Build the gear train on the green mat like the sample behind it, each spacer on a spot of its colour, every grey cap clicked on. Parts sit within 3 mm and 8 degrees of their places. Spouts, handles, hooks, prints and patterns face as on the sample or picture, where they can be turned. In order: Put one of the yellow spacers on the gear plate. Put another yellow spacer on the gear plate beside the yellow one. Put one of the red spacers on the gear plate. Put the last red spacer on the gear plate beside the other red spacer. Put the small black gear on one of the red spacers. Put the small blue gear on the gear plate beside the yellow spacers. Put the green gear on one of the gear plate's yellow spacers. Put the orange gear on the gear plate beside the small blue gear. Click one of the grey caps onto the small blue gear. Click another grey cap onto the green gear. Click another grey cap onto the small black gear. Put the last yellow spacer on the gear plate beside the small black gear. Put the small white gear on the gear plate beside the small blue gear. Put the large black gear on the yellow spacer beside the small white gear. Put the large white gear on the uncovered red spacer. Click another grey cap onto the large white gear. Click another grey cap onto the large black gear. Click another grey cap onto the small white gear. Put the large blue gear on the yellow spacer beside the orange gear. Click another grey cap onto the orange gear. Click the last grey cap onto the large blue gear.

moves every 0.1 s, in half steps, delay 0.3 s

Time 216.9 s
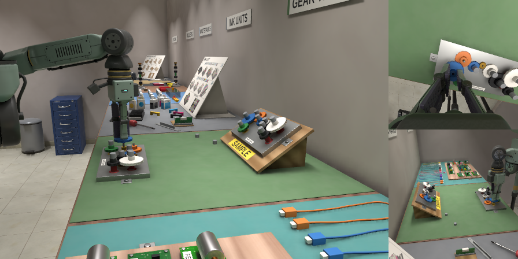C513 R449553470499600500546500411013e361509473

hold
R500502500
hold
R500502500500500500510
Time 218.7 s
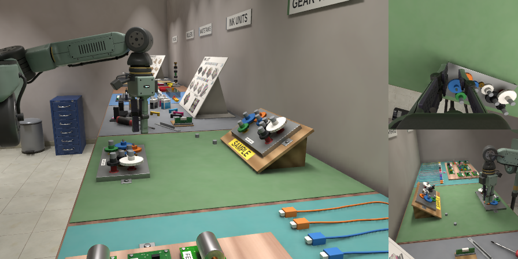C513 R466550484499600498555499416023e378505479

R584506575502484497500
R585506576504484498500
R585506576503484500500
R580510570503484500500
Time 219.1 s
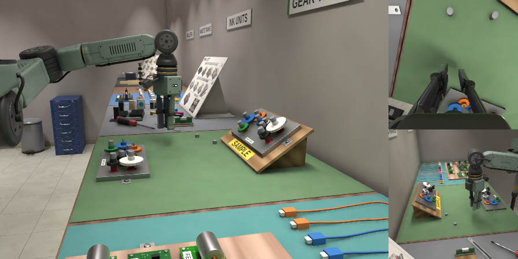C513 R483551499499600498564499423023e396505483

R572516563501486498500
R548522542
R521524522504496498500
R505516506
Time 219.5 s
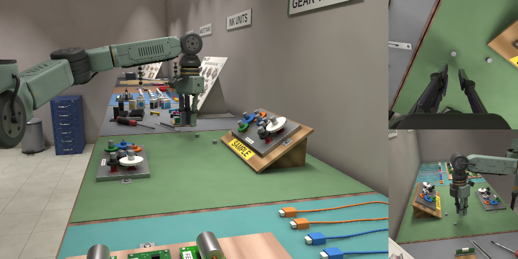C513 R501553515499600498572499431023e417506482

hold
R500502500500500500500
hold
R500500500
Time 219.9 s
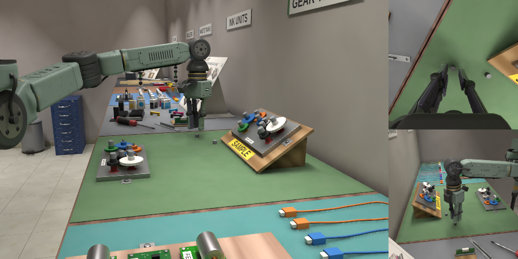C513 R502556516499600499573500432023e420508482

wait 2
R502516501
R503534502500500500495
R502536501
R500526500
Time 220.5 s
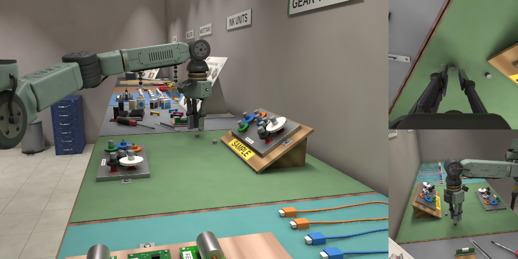C513 R503557516499600499573500432023e420509482

R500512500
hold
hold
R500500500500500500481
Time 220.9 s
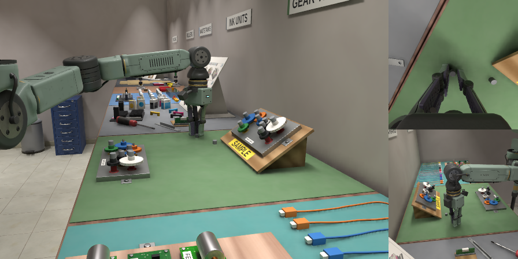C513 R503563517499600499573500432018e420511483

hold
hold
hold
hold
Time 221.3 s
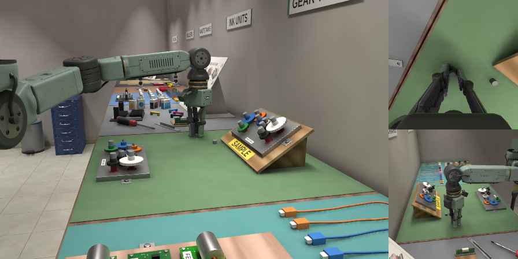C513 R503563517499600499573500432012e420511483

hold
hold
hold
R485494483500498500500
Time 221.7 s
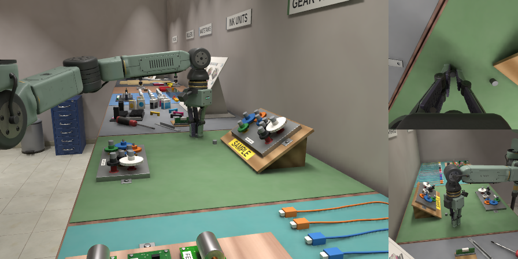C513 R503563517499600499573500432011e420511483

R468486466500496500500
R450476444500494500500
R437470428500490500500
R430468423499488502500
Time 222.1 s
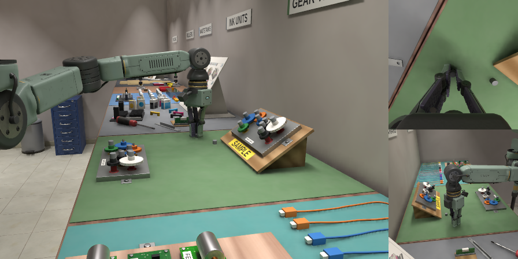C513 R501562514499600500574500432011e415510484

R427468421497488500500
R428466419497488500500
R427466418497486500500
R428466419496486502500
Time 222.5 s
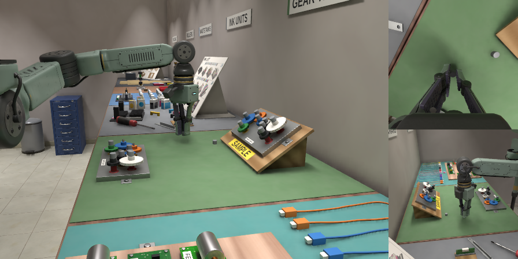C513 R488556500500600501578501438012e398506483

R429468422498488503500
R428468419498488503500
R432472422499488502500
R440486434497490500500e442484473
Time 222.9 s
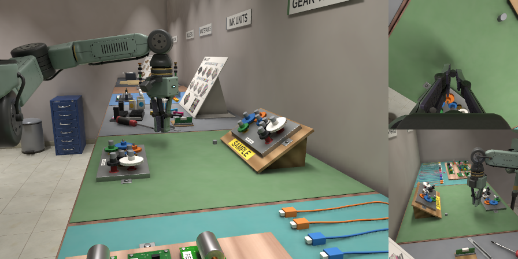C513 R473549484500600500584500446011e382501480

R455500450497494500500
R475512473
R492514491499498502500
R498512499
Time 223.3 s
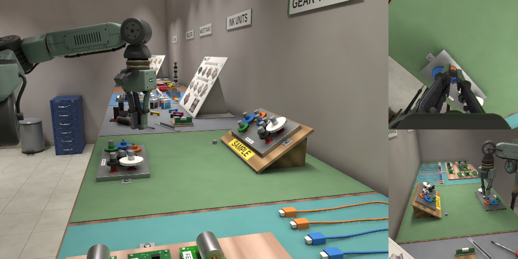C513 R459545469500600500588500452011e370498474

hold
hold
hold
hold
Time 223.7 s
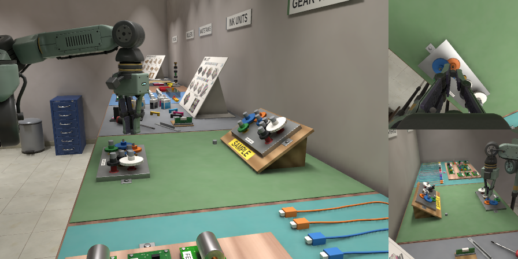C513 R457547467499600499588500453011e369499474

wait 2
R500514500
R502530501
R502538501
R502536501
R498536499
R498536499
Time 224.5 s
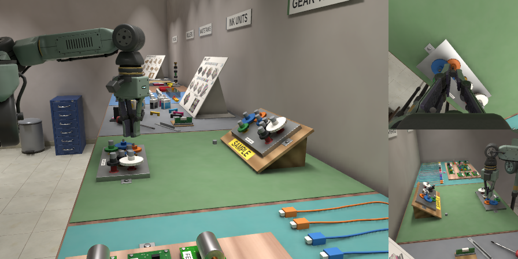C513 R458551467499600499588500453011e369501475

R500526500
hold
R500512500
R500504500
